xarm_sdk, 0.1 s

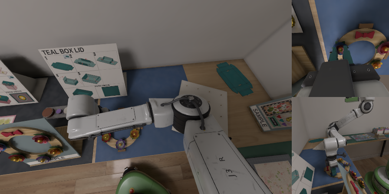R 481 463 39, 0 0 -100, 70 -72 0, 21. Base. Head 29 66. Camera 495 224 576, 36 20 -91, 48 -88 0
arm.set_servo_cartesian([480.9, 462.6, 39.5, -179.8, -0.2, 44.3])
arm.set_gripper_position(192)
base.move(0.0, 0.0, 0.0)
head.move(28.5, 65.8)

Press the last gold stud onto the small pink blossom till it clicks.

arm.set_servo_cartesian([480.8, 462.5, 39.4, -179.9, -0.1, 44.3])
arm.set_gripper_position(245)
base.move(0.0, -0.1, 0.0)
